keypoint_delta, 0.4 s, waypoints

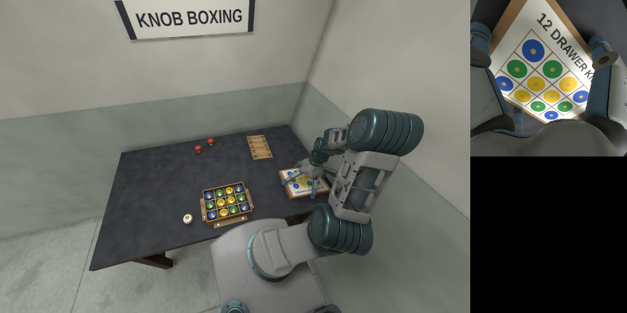R 364 720 432, 1 100 0, -98 1 -20, 160, tips 0 -114 144, 94 0 157, 0 115 143, -91 0 158. Base. Camera 741, 0 77 64, 100 0 0

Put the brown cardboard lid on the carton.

R491452501502500484497499513t500505504i488500504m500491506r512500504 B500500500
